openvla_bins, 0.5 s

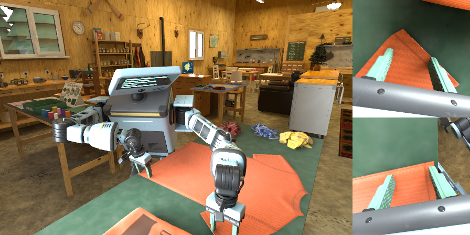R -155 272 1028, 17 86 48, -79 -17 59, 60. L 154 375 677, 1 96 29, -79 -17 59, 62. Base. Camera 1374, -2 -96 -29

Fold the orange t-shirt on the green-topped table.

128 129 128 128 128 128 139 128 129 129 128 128 128 137 128 128 128
